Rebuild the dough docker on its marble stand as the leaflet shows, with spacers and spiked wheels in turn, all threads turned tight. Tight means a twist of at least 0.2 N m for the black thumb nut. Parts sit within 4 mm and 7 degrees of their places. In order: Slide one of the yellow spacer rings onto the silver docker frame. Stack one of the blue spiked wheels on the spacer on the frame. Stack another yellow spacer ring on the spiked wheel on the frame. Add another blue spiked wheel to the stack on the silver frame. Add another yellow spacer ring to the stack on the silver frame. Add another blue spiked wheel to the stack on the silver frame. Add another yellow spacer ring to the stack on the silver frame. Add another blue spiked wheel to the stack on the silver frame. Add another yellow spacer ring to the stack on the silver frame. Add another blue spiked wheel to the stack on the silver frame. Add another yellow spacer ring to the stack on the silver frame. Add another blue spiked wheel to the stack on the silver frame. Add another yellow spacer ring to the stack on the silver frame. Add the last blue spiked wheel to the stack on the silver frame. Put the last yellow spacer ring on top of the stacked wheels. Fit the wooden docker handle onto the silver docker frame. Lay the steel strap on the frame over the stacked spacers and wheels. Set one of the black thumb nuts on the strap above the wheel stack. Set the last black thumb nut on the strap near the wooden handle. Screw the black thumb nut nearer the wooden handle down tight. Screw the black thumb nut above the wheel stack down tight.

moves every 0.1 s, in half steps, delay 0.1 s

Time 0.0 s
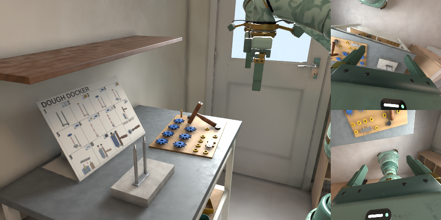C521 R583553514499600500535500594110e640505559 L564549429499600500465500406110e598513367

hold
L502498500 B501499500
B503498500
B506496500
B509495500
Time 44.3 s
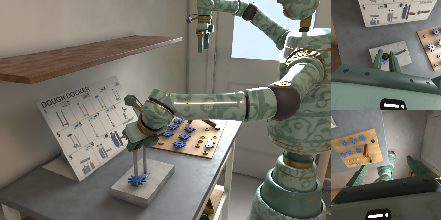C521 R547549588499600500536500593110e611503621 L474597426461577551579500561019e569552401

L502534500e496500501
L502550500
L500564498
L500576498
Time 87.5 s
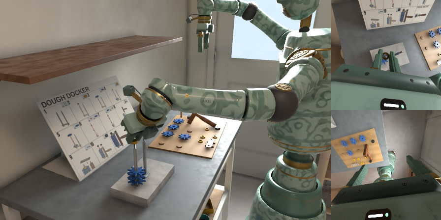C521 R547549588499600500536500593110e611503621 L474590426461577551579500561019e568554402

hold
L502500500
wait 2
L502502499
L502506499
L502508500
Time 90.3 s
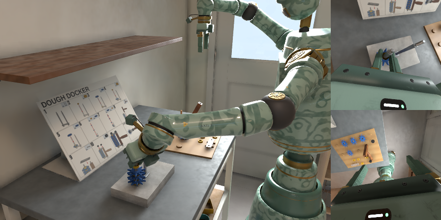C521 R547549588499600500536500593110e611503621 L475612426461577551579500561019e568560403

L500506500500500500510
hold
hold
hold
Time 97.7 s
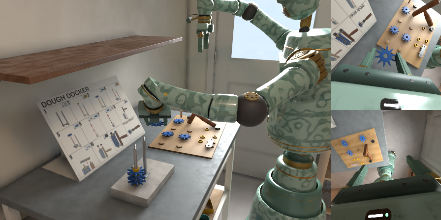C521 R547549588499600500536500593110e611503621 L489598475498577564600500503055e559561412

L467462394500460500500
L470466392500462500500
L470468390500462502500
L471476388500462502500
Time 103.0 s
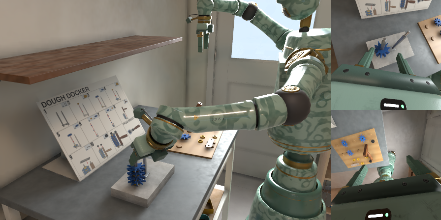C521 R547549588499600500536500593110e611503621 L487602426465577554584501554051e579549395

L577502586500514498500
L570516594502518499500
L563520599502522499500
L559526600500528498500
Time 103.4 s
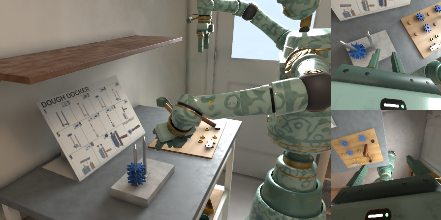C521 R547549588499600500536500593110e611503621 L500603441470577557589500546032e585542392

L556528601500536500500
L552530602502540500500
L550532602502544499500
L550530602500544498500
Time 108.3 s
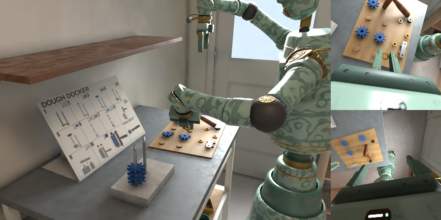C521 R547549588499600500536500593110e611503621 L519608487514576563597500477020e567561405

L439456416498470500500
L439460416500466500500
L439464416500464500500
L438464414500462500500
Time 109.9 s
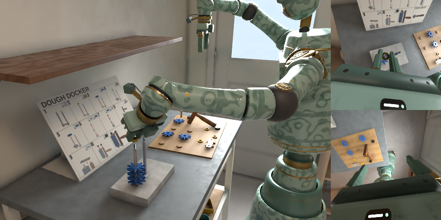C521 R547549588499600500536500593110e611503621 L474589426461576551579499561020e568554402

L502500500
hold
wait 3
L502500500
L502502500
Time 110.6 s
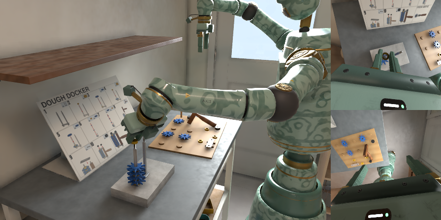C521 R547549588499600500536500593110e611503621 L474590426461577551579500561020e569554402

L502506500
L502510500
L502512500
L500510500
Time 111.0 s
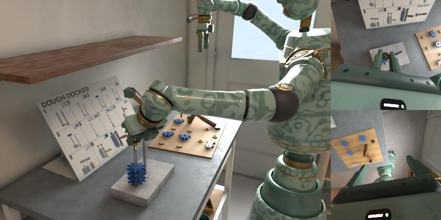C521 R547549588499600500536500593110e611503621 L475592426461577551579500561020e569554402

L500510500
L502510500
L502510500
L502510499
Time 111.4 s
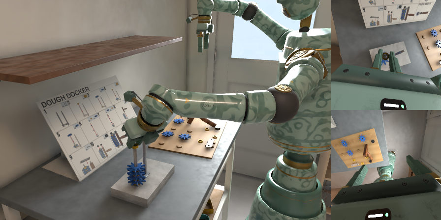C521 R547549588499600500536500593110e611503621 L475595426461577551579500561020e569555402

L500510500
L500508500
L502506500
hold
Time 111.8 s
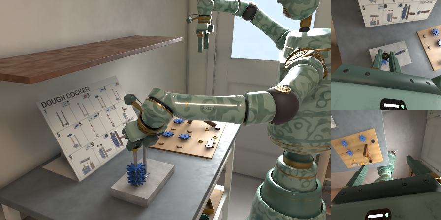C521 R547549588499600500536500593110e611503621 L475596426461577551579500561020e569555402

hold
hold
L500508500
L500522500
L500544500
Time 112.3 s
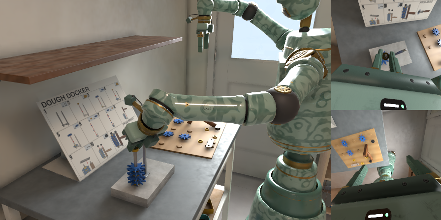C521 R547549588499600500536500593110e611503621 L475599426461577551579500561020e569556402

L500556500
L500550500
L502534499
L502518499
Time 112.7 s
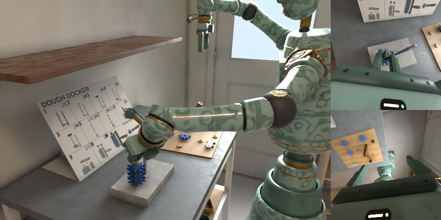C521 R547549588499600500536500593110e611503621 L475609426461577551579500561020e569559403

L502506500500500500510
L500500500
hold
hold
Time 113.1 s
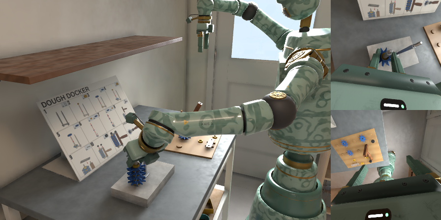C521 R547549588499600500536500593110e611503621 L475610426461577551579500561030e568559403

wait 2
L505490495500502500500
L513478489500506500500
L528458478500510500500
L543444475500516500536
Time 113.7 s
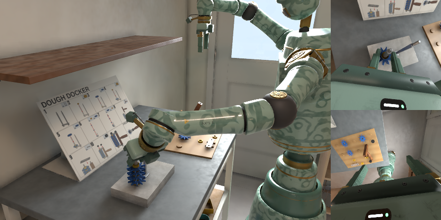C521 R547549588499600500536500593110e611503621 L476607425462577552581500559030e570557401

L565442495500522500500
L583450521500526500500
L591466550500528500500
L588484574502528499500
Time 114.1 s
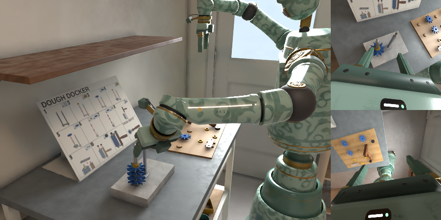C521 R547549588499600500536500593110e611503621 L492595427471577557590501544066e581546394

L576502589502532499500
L565510599500538498500
L552516604500544498500
L543520608500548498500
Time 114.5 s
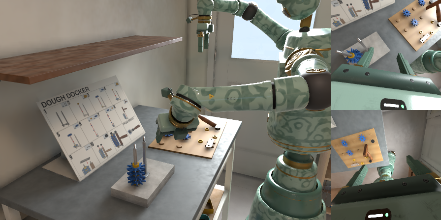C521 R547549588499600500536500593110e611503621 L505596443484577562597501524066e583544393

L534524611502552499500
L528526609502554499500e438562539
L522526608500554498500e430562552
L518528607500556500500e423562566
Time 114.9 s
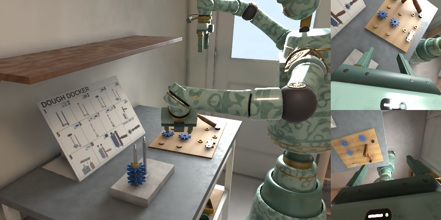C521 R547549588499600500536500593110e611503621 L512602469512577563598500482066e571556401

L519532603500558500500e425558577
L519532603500560500500
L520534601500564500500
L520540599500568500500
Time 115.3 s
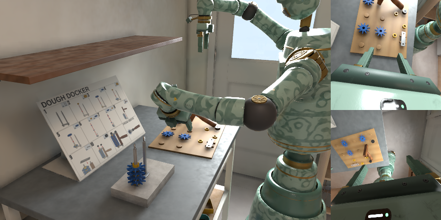C521 R547549588499600500536500593110e611503621 L516609490538576552581500441066e555568419

L519542593500572500500
L520546589500574500500
L519546578500570500500
L514542565500562502500
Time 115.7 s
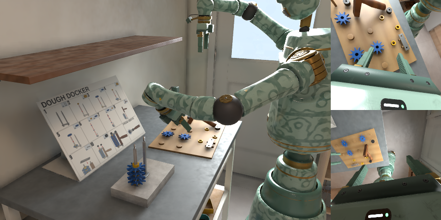C521 R547549588499600500536500593110e611503621 L520617507558576530546500411066e543572447

L509534539500546502500
L506526518500528502500
L501516502500512502500
hold
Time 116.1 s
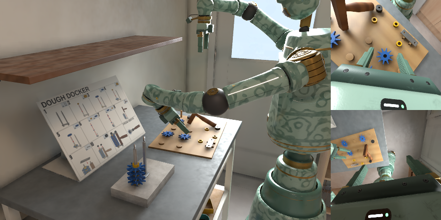C521 R547549588499600500536500593110e611503621 L521624514563576512518500402066e542573461

hold
L502498500500500500500
hold
hold
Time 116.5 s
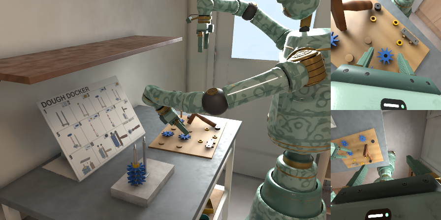C521 R547549588499600500536500593110e611503621 L521624514563577512518500402066e542573461

hold
L502508499
L504518499
L506528499
L508532500500502500500
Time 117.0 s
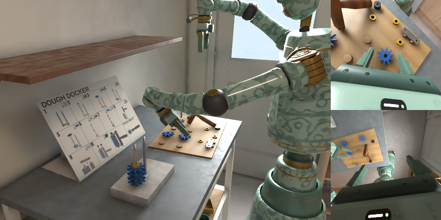C521 R547549588499600500536500593110e611503621 L522627514563576512518500402066e542575462

L507528497
L504520499
L500510498
hold
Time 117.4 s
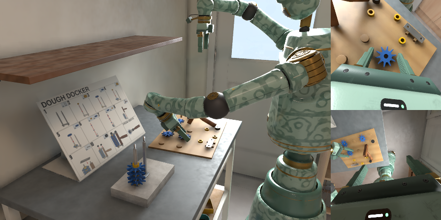C521 R547549588499600500536500593110e611503621 L523632514564576511517500401066e543577463

L500500500
L502500500500500500481
hold
L500498500
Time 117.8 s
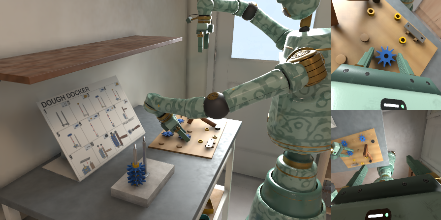C521 R547549588499600500536500593110e611503621 L523632514564576511517500401055e543578463

hold
hold
hold
L500488500500492500500
L499476496500482500500
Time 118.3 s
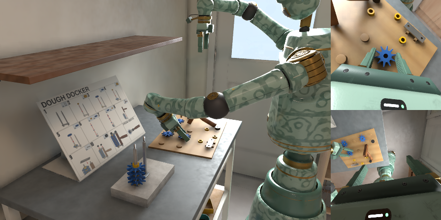C521 R547549588499600500536500593110e611503621 L522632514564576511517500401055e543577462

L493460478500466502500
L487448458500452502500
L480440436500442500500e522486380
L475438422500436500500
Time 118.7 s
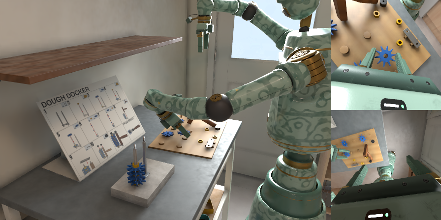C521 R547549588499600500536500593110e611503621 L520622507555578530548500412055e545574443

L470440415500434500500
L467442414500436500500
L462444415500438500500
L458444414500440500500
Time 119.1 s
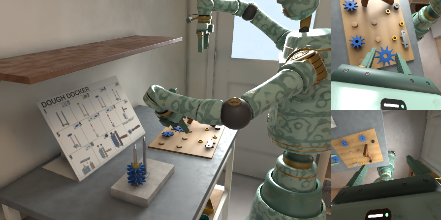C521 R547549588499600500536500593110e611504621 L513611491538578550579500439055e554568421

L454446415500444500500
L452446415500446500500
L450446414500448500500
L448448414502448500500
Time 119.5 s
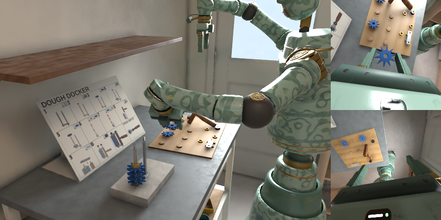C521 R547549588499600500536500593110e611504621 L502599471513578561598499480055e562560409

L447452412501448502500
L443458409500450502500
L444464407500452500500
L444470405500452500500
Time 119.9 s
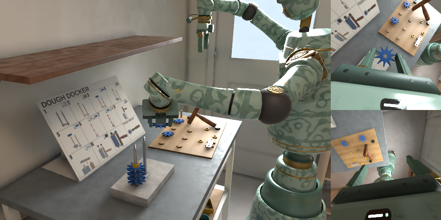C521 R547549588499600500536500593110e611504621 L492591455493577563599500512055e567555404

L445480401500452502500
L445488401500454502500
L449500410500456502500
L456512424500458502500
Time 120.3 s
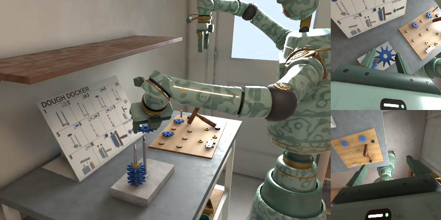C521 R547549588499600500536500593110e611504621 L479587432470577557588499547055e567553403

L472522452500468502500
L488524479500480502500
L499516498
hold
